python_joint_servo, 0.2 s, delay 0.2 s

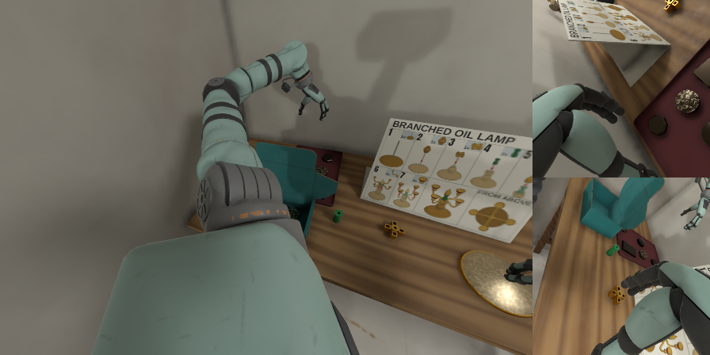R joints 80 29 -56 75 133 -92 -28, 482 35 221, 1 2 -100, -38 92 1, 81, tips 13 -10 103, 18 89 104, 3 90 105. L joints -30 92 36 69 141 -87 -39, 326 676 249, -6 19 -98, -85 50 15, 69, tips 13 2 105, 18 -80 105, 3 -80 105. Torso joints 275. Base. Head 78 46. Camera 58 81 602, 7 68 -73, 97 -21 -9
right.servo_j([1.394, 0.498, -0.972, 1.311, 2.319, -1.609, -0.485])
right.gripper.move(0.081)
right.move_thumb(0.013, -0.010, 0.103)
right.move_index(0.018, 0.089, 0.104)
right.move_middle(0.003, 0.090, 0.105)
left.servo_j([-0.522, 1.609, 0.623, 1.199, 2.460, -1.526, -0.674])
left.gripper.move(0.069)
left.move_thumb(0.013, 0.002, 0.105)
left.move_index(0.018, -0.080, 0.105)
left.move_middle(0.003, -0.080, 0.105)
torso.move(0.275)
base.move(0.000, 0.000, 0.000)
head.move(1.364, 0.806)

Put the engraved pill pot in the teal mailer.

right.servo_j([1.393, 0.496, -0.972, 1.308, 2.319, -1.609, -0.487])
left.servo_j([-0.420, 1.580, 0.287, 1.358, 2.342, -1.090, -0.573])
left.gripper.move(0.068)
left.move_middle(0.003, -0.079, 0.106)
